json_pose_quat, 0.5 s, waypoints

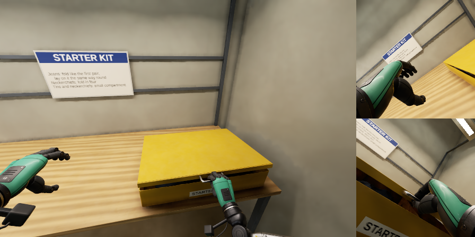R 492 -237 978, 86 0 -50, 50 1 86, 0, tips 12 45 122, 17 51 125, 5 51 124, -12 44 120, -28 54 110. L 448 290 1171, 61 -5 -79, -79 7 -61, 69, tips 15 -5 124, 22 -89 125, 4 -89 125, -13 -90 122, -28 -91 108. Base. Head -10 24. Camera 99 -16 1487, 89 -16 -42, -17 -98 0
{"right": {"position": [0.492, -0.237, 0.978], "rotation": [0.353, 0.609, 0.616, 0.353], "gripper": 0.000, "thumb": [0.012, 0.045, 0.122], "index": [0.017, 0.051, 0.125], "middle": [0.005, 0.051, 0.124], "ring": [-0.012, 0.044, 0.120], "little": [-0.028, 0.054, 0.110]}, "left": {"position": [0.448, 0.290, 1.171], "rotation": [0.222, -0.639, 0.698, -0.237], "gripper": 0.069, "thumb": [0.015, -0.005, 0.124], "index": [0.022, -0.089, 0.125], "middle": [0.004, -0.089, 0.125], "ring": [-0.013, -0.090, 0.122], "little": [-0.028, -0.091, 0.108]}, "base": [0.000, 0.000, 0.000], "head": [-0.175, 0.420]}

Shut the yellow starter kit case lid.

{"right": {"position": [0.487, -0.237, 0.960], "rotation": [0.366, 0.606, 0.605, 0.364], "thumb": [0.019, 0.073, 0.108], "index": [0.020, 0.035, 0.117], "middle": [0.005, 0.045, 0.121], "ring": [-0.011, 0.043, 0.120], "little": [-0.027, 0.049, 0.109]}, "left": {"position": [0.446, 0.290, 1.171], "rotation": [0.222, -0.639, 0.697, -0.237], "gripper": 0.070, "index": [0.021, -0.090, 0.125], "ring": [-0.013, -0.089, 0.122]}}
